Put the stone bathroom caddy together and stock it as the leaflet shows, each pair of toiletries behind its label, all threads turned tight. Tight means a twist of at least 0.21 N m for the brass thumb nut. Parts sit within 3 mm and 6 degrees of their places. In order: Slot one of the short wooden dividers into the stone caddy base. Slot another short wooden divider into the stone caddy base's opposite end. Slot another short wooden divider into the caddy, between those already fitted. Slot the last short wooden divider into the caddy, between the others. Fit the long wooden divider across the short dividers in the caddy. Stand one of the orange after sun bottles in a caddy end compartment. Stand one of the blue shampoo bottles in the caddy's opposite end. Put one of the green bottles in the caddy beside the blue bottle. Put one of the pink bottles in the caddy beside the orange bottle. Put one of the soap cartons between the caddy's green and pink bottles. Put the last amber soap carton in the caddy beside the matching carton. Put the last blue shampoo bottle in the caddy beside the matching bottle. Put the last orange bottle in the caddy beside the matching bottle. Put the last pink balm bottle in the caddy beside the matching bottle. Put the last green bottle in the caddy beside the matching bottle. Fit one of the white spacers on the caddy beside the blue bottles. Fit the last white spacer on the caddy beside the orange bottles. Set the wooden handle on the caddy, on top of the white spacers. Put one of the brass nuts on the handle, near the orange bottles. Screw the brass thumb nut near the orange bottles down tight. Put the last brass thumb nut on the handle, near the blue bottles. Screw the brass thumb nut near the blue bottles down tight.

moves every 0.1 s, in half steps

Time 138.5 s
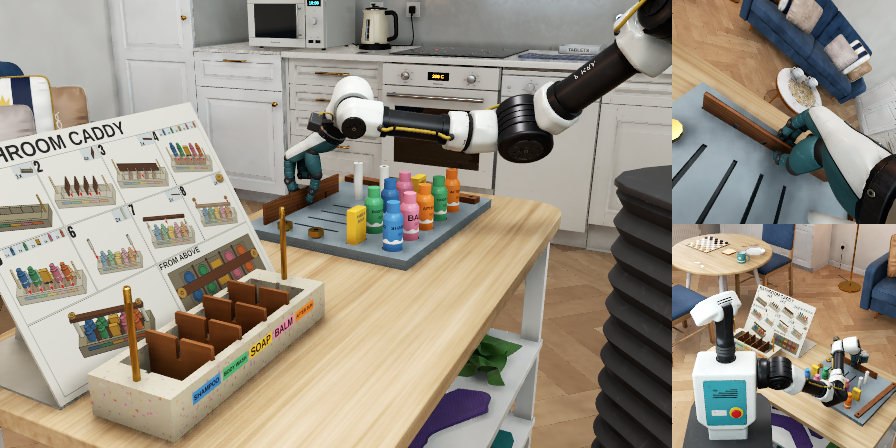C518 R486596582501600500415500553007t515536624i524557626m506557625r490540566l479539559e589556551

Ri500495500m500495500
Rt500503500i500494500m500495500
Rt500503499i499498499m500498499
Rt501511496i498495497m499496497r500501498l500501498
Rt502519492i497492496m499493495r500500497
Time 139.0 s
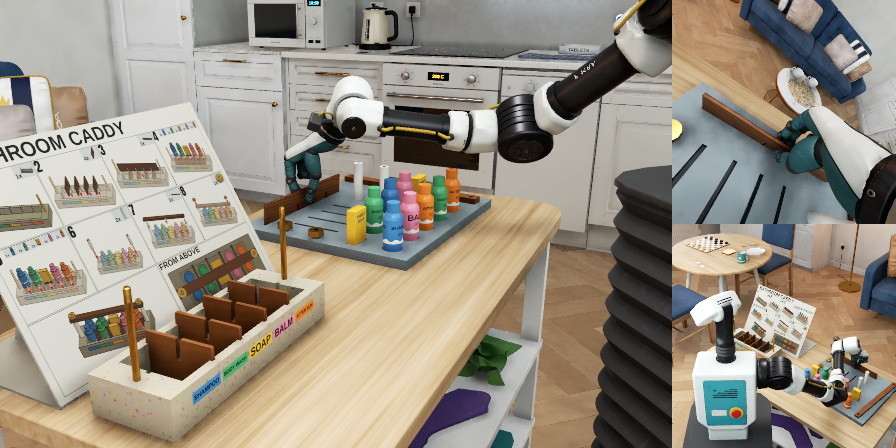C518 R486596582501600500415500553001t515538624i523554625m506554625r490540565l479539558e589556551

Rt502520492i498490496m499491495l501500497
Rr500500497l501500498
Ri498489496r500500497l501500498
Rr500500497l500500498
Rr500500497l500500498
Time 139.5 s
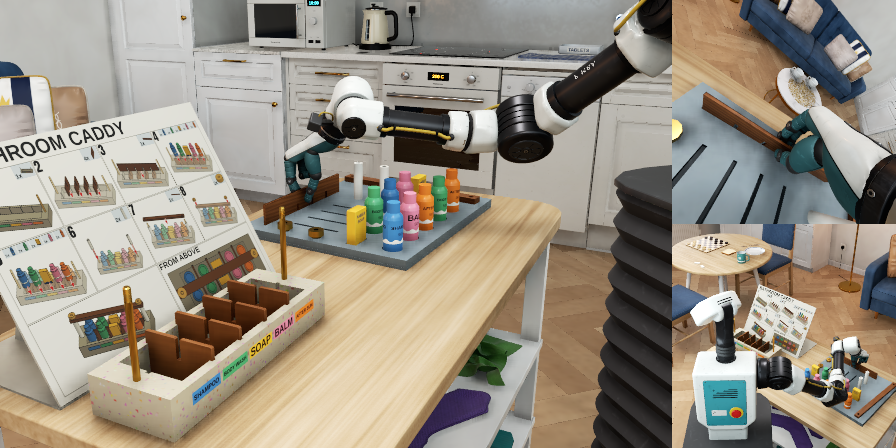C518 R486596582500600500415500553000t515539624i524553626m506554625r491540561l479539555e589556551

hold
R508494501r500500497l500501498
R508484501
R507470499
R508452497r499501499l500501498
R508440491501502502500
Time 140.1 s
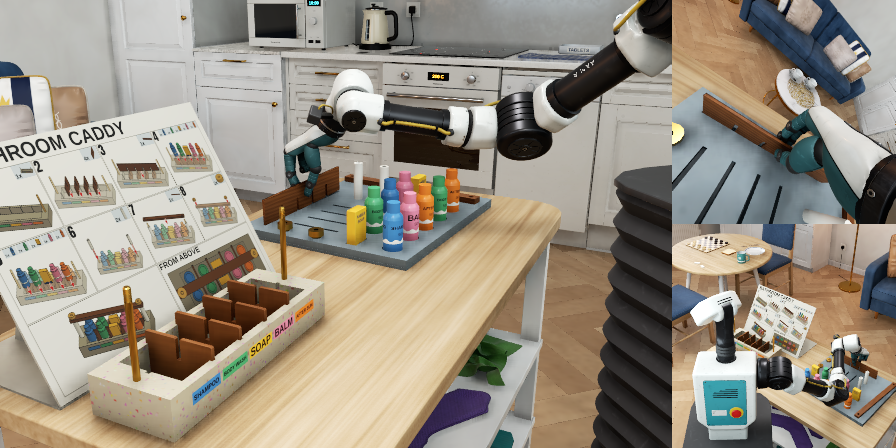C518 R486591581501600500415500553000t515539624i524553626m506554625r490540558l479541552e589554553

R511436469502504503500
R513442442501504504500r500501499
R514444421501506504500
R512446412504508505500
R512444405504510505500r500502499l500501500
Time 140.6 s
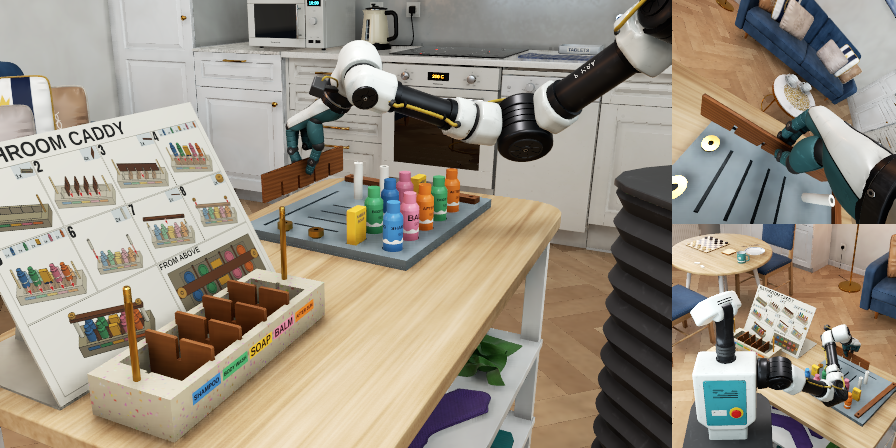C518 R487576567497600502417496556000t515539624i524553625m506554625r490541557l478541551e589556550

R512444405504510505500
R513444406504508505500
R513446409504508505500
R510452416504506505500
R508458425504506502500
